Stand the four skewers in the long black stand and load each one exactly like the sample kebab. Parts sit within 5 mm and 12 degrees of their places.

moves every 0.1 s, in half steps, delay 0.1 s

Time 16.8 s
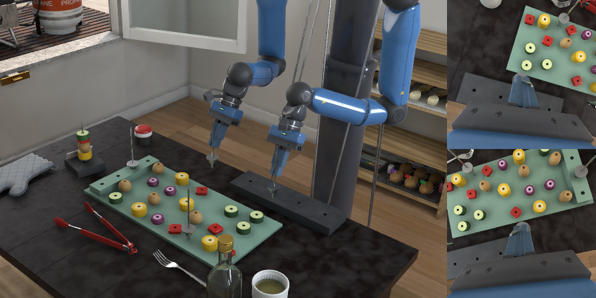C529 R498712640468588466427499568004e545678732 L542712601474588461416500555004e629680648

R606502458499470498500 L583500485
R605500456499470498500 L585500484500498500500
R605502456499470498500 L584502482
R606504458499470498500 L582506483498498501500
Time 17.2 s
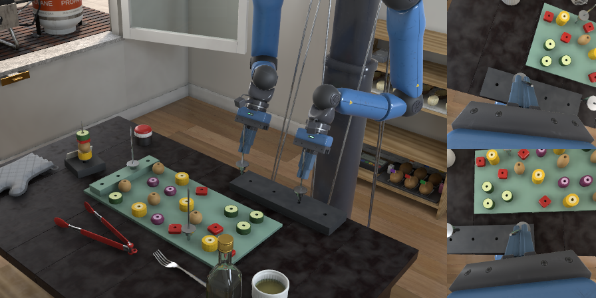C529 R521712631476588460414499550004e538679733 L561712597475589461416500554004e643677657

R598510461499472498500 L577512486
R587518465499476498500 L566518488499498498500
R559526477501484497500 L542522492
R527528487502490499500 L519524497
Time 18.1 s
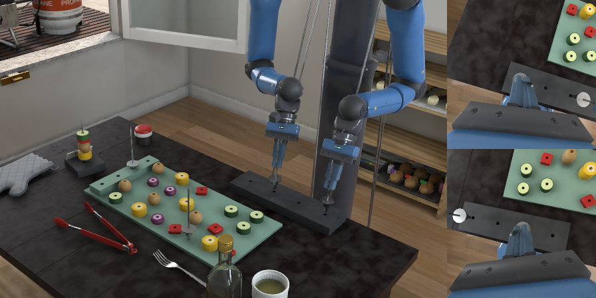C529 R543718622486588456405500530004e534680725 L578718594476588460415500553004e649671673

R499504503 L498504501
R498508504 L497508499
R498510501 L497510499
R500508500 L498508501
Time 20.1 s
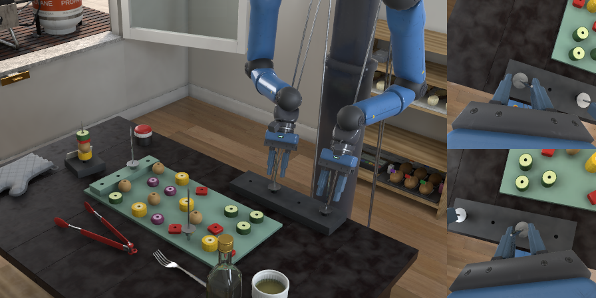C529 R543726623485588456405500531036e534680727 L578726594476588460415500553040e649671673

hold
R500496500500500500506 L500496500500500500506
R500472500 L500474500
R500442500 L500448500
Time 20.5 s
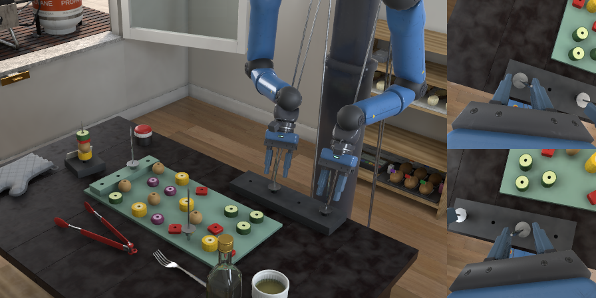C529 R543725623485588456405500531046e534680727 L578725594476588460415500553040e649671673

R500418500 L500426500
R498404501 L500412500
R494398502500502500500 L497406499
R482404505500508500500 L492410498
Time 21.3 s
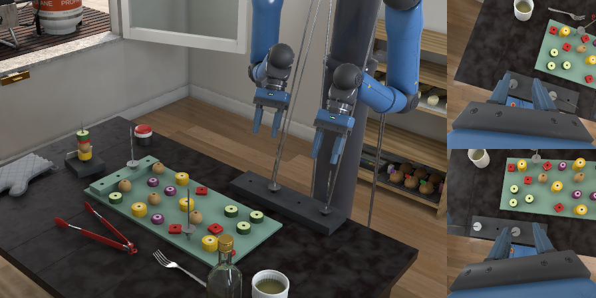C529 R530693626481588457409501542046e536681720 L568694591475588460415500553046e640677661

R394500528501524502500 L408498476
R396500527500524500500 L410498475
R397500525500524500500 L410498475
R396502527501524502500 L408500476500502500500
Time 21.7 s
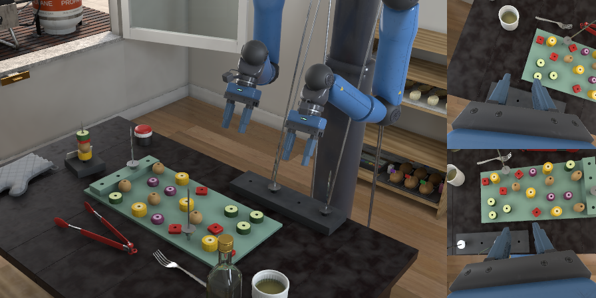C529 R510693631475588461417501555046e539680722 L551693586475588460416500553046e624681647

R396502527501524502500 L408500476
R396502527501526502500 L410500475501502502500
R396502527501526502500 L411498476
R396502527501524502500 L411498476
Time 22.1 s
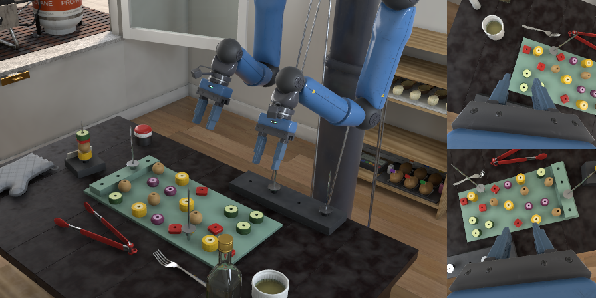C529 R485693637467589467430500571046e539681717 L528693580475589461416500555046e607680637

R396500527499524503500 L409498477498502501500
R396500527499524503500 L409500477
R396500527500524500500 L411500476500502500500
R396500527500524500500 L410500475
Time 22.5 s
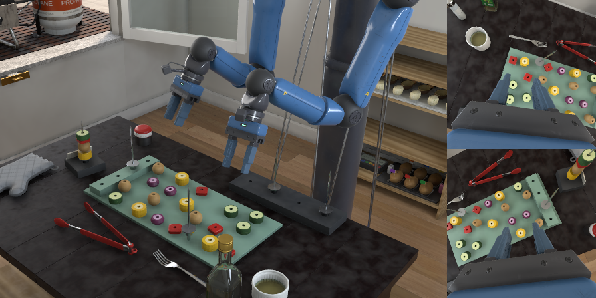C529 R462693643462588473443500582046e534681710 L508693575475588461417500555046e591675630

R396502527501524502500 L410502475
R397506525501524502500 L413510475499502503500
R411524524501522502500 L420530480
R429546519501520502500 L433548484
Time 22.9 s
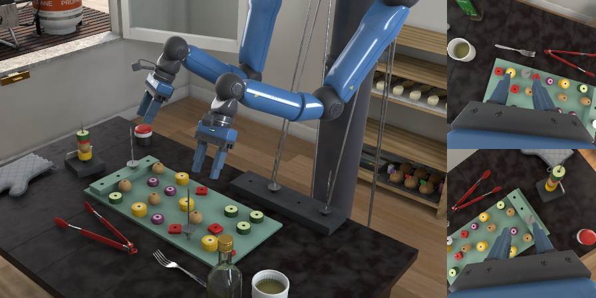C529 R440694649458589481459500591046e523679702 L488695569474588461417500556046e575666624

R459568510 L460564490500502500500
R488578503498504501500 L485572495
R503566501 L497560499
R503542501 L503538501
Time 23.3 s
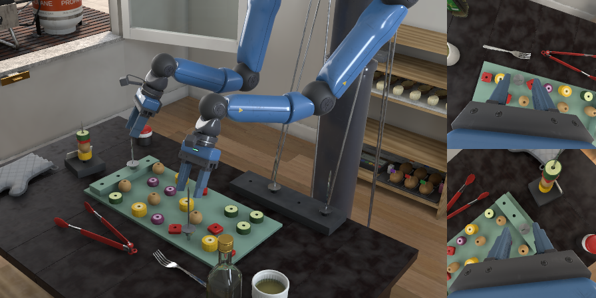C529 R432709651457589484465500594046e521679703 L480709567474589461418501557046e569661622

R503520501 L503518501
hold
R500502500
hold
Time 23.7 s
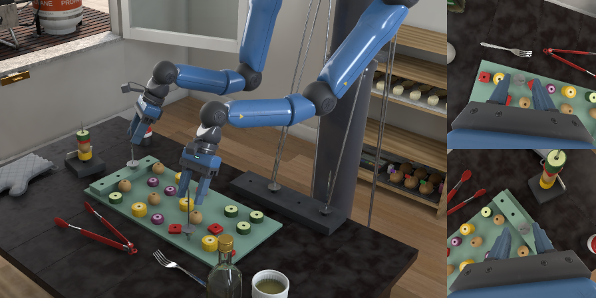C529 R432712651456588484465500594046e523679704 L481713567474588461418500557046e569662622

hold
hold
R499512498 L500512500
R497528499500500500468 L500528500500500500468
R498542501 L500544500
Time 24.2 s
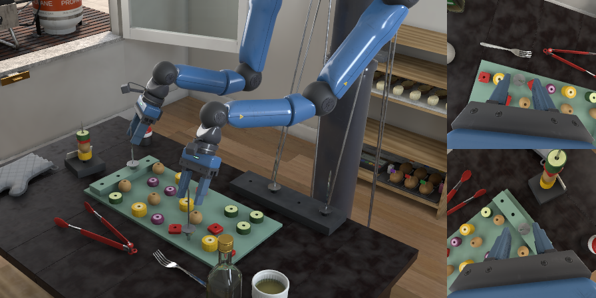C529 R432713651456588483465500594046e523679704 L481714567473588461418500557046e569662622

R500550500 L500550500
R500542500 L500542500
R500526500 L503528501
R501512502 L503512501
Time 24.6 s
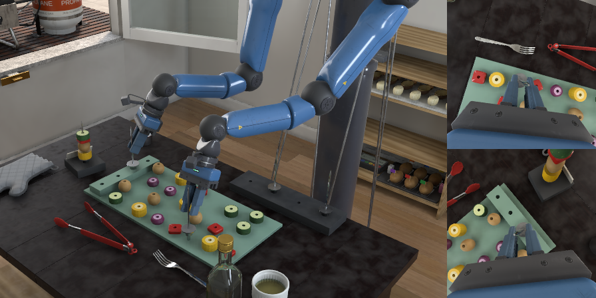C529 R432722651456588484465500594020e524680704 L481723567474588461418500557018e569661622

hold
hold
R500498500500500500486 L500500500500500500486
hold
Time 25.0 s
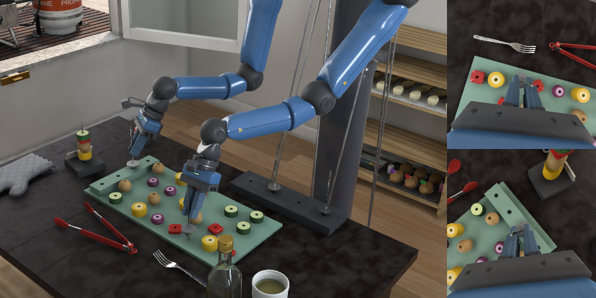C529 R432725651456588484465500594014e524680705 L481725567474588461418500557014e569661622

hold
hold
hold
hold
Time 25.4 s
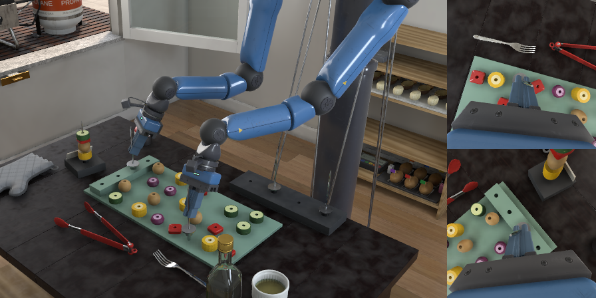C529 R432725651456588484465500594004e524680705 L481725567474588461418500557004e569661622

hold
hold
R500468500 L500468500
R506440498 L505442504
R542440495 L532438517
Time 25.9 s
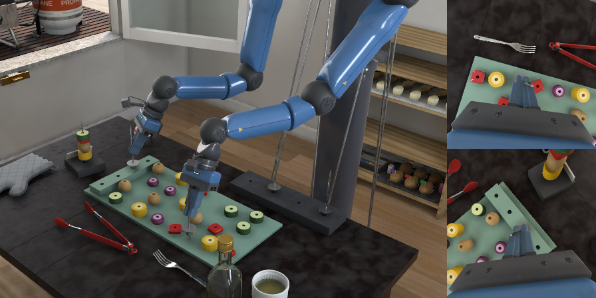C529 R432722651456588484465500594004e524680704 L481723567474588461418500557004e569661622

R581456489 L561452532
R602474485 L584470541
R609490485500498500500 L594486547
R611498484 L595498548500502500500
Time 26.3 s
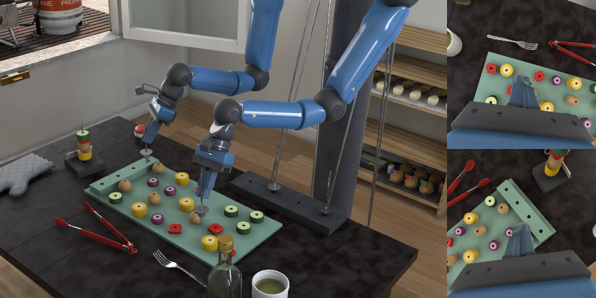C529 R446712649456588484465500594004e531681708 L492712573473588461418500557004e581670627

R608500483500498500500 L594502547
R608502483 L594502547
R611502484 L595500548
R611500484 L596500550
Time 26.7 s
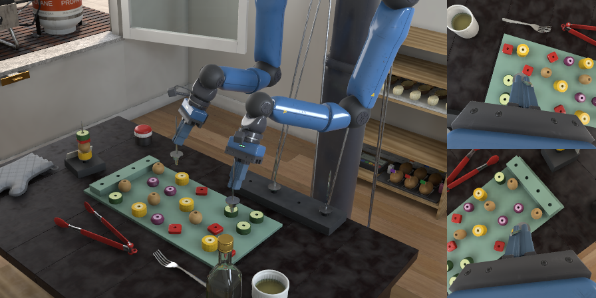C529 R470712645456588483464500593004e541681718 L513712584473588462418500558004e601678636

R611500484499498498500 L595502548
R611502484 L595502548
R610502482 L595502548
R610502482502498499500 L594502547
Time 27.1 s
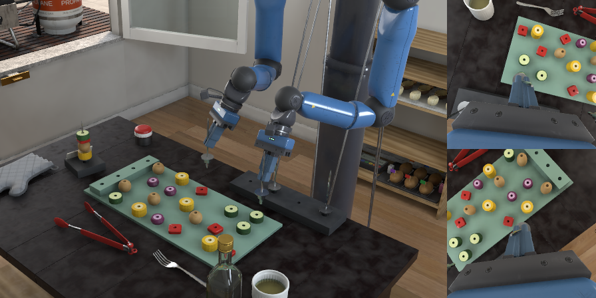C529 R492712642456588483464500593004e541680727 L531712593473588462418500558004e621681645

R608504483 L591504546500502500500
R601512483 L586512545
R590520485499498498500 L577518538
R560526490 L550524525
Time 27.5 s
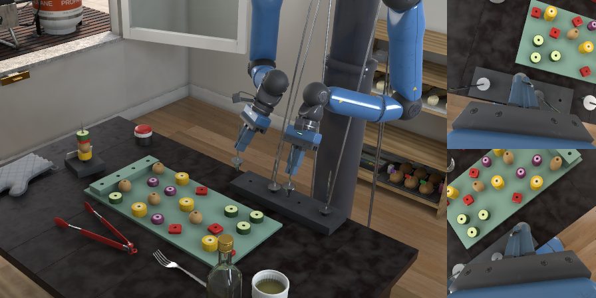C529 R517713638456588483463499593004e536680726 L553713605472588462419500558004e644677653

R530528495 L522526512
R509520496 L505518504
L500506500
R500500500
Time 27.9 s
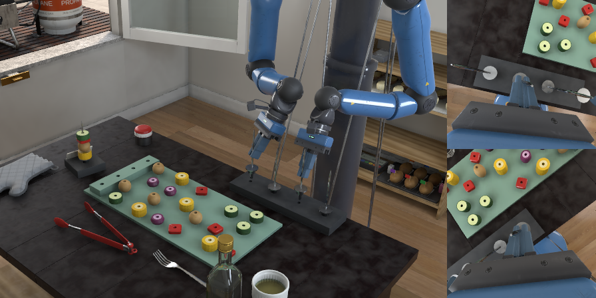C529 R526718637456588482462500592004e535680724 L561718608472588462419500558004e652674655

hold
hold
hold
R498504501 L498504501
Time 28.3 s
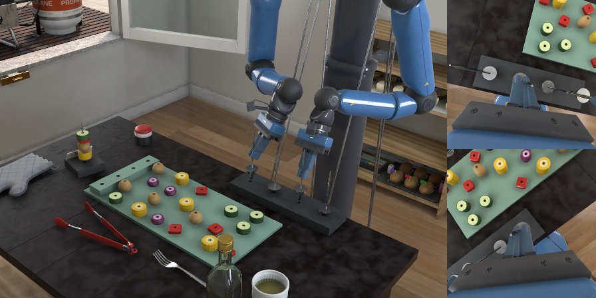C529 R526718637457588482462500592004e535680724 L561718608472588462419500558004e652674655

R497508502 L498510501
R497510502 L501510502
R500508500 L501510502
R501508502 L500510500
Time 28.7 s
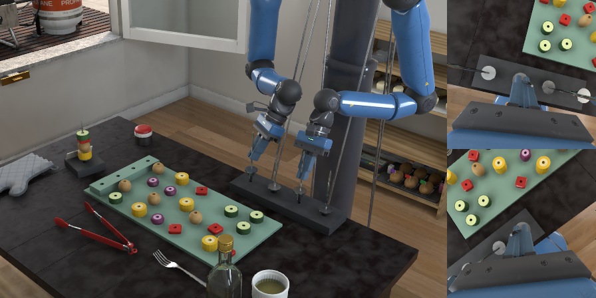C529 R526720637457588482462500592004e535680725 L560720608472588462419500558004e653674655

R500510500 L500510500
R500508500 L500506500
hold
hold
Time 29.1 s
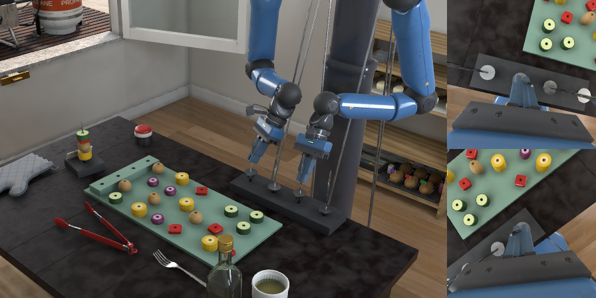C529 R526722637457588482462500592004e534680725 L560722608472588462419500558004e653674655

R500508500 L501510502
R500518500 L501520502
R501520502 L500518500
R501516502500500500536 L500514500500500500536
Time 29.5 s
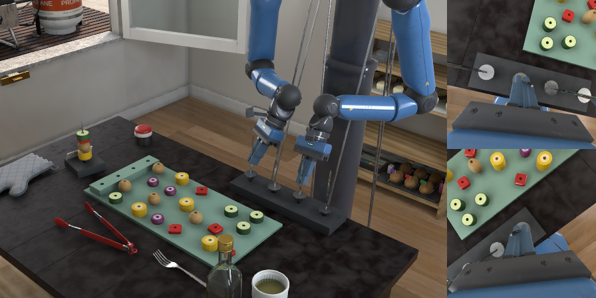C529 R526724637457588482462500592004e534680725 L560724608472588462419500558004e653674655

R500508500
hold
hold
hold
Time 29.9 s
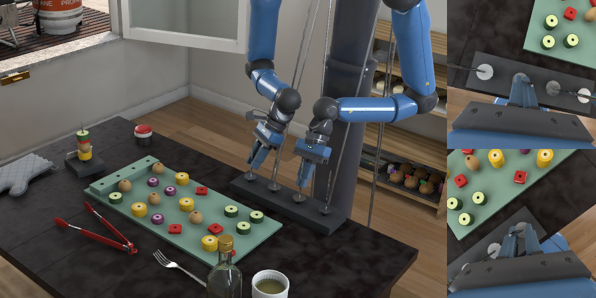C529 R526726637457588482462500592027e534680725 L560726608472588462419500558004e653674655

L500500500
hold
hold
hold
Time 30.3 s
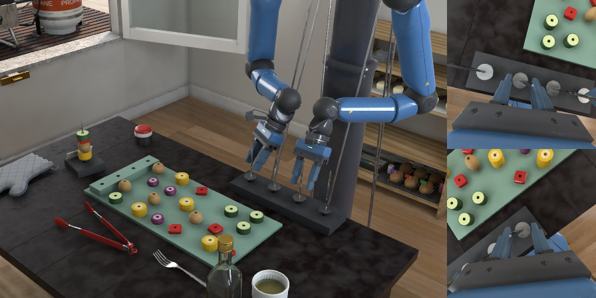C529 R526726637457588482462500592040e534680725 L560726608472588462419500558040e653674655

hold
R500476500500500500515 L500470500500500500511
R500450500 L500438500
R502430499 L500414500
R500418500 L499402498
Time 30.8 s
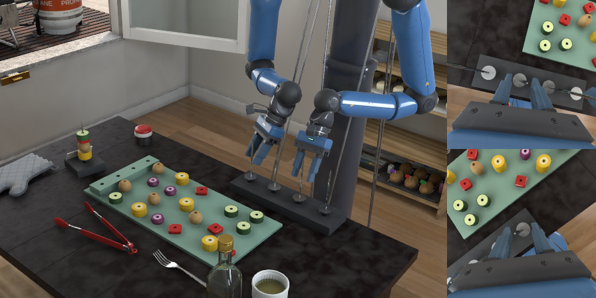C529 R526719637457588482462500592050e534680725 L561717608472588462419500558042e653674655

R500414500 L487402491502496499500
R494418499 L473414480502492499500
R471432500500496500500 L448444460499488498500
R447450503501492502500 L426476443499484498500
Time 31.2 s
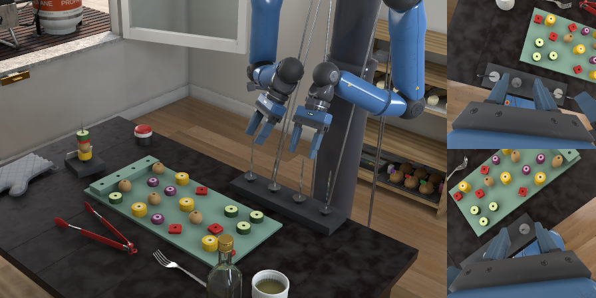C529 R525701637457588481461501592055e536681720 L556697605474588461417499555051e643678653

R428474503501490502500 L414494436500482500500
R419494504500490500500 L414502436500482500500
R415504505500488500500 L417506437500482500500
R415508505500488500500 L418508439500482500500
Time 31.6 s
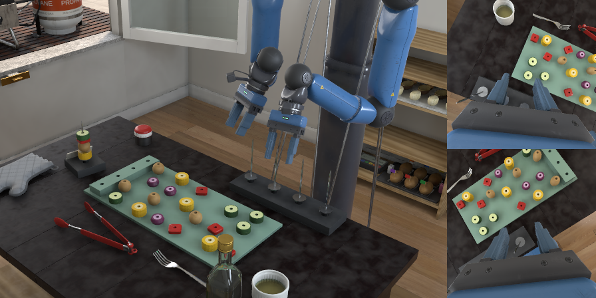C529 R509696638459589479454500589055e537681721 L538696591480589458410500544051e619681644

R418516505501488502500 L418512439498482501500
R418522505499488503500 L417516437498482501500
R421530506498490501500 L418524439500484500500
R424538504500490500500 L419530440500484500500
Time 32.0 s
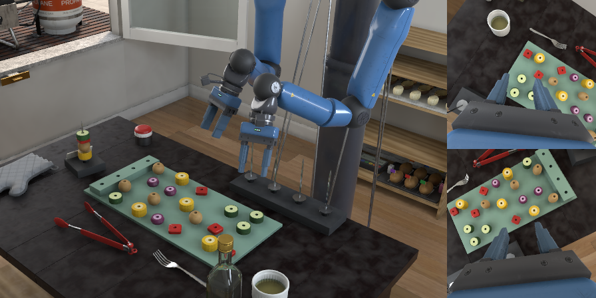C529 R491700639461588475446500584055e540680722 L520699577486589456405500531051e598678635

R431550504500490500500 L423540443498482501500
R440558503498490501500 L427550445498484501500
R452568503499492503500 L434564452499486503500
R463574502501492502500 L445574459499486503500
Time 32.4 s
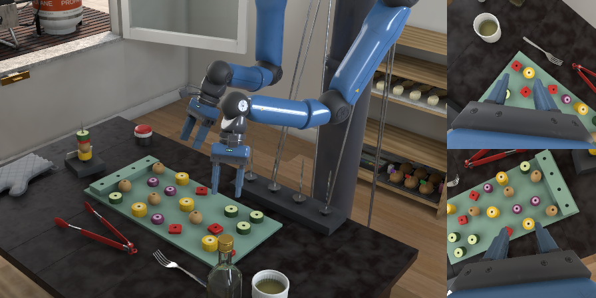C529 R476711639463588472440500580055e541681720 L503709565492588454402501518051e581670626

R478576502500492500500 L460582471498488501500
R487572501500494500500 L475582483500490500500
R494554502500496500500 L488568493501494502500
R498534501 L496546498499496503500
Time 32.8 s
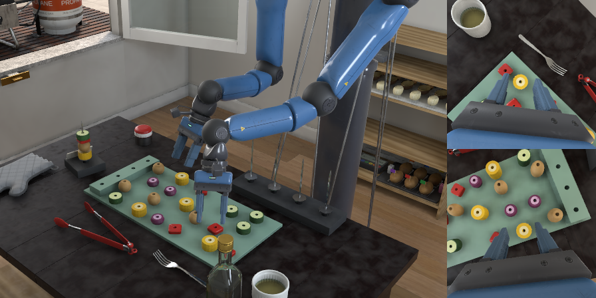C529 R471727640464589471436500577055e542681719 L495726558496588454400501509051e569661620

R503516501 L499522503
hold
L501502502
hold
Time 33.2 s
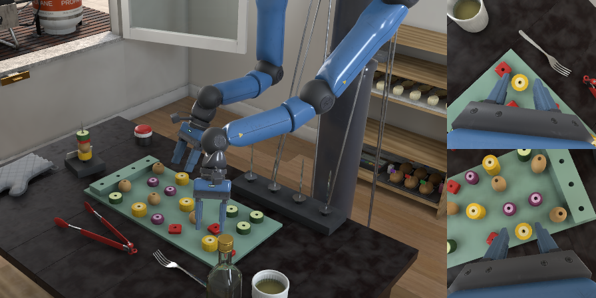C529 R471730640464588470436500577055e542681719 L495730559496588453400500508051e567659620

hold
hold
R498514501500498500496 L500512500
R498528501 L501528502
R500542500 L501542502
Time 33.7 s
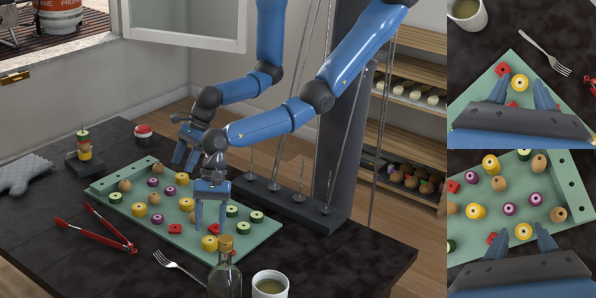C529 R471731640464588470436500576055e542681719 L495730558496588453400500508051e567659619

R500550500500500500496 L499550498
R500542500500500500497 L499542498
R500526500 L500526500
R501512502 L501512502
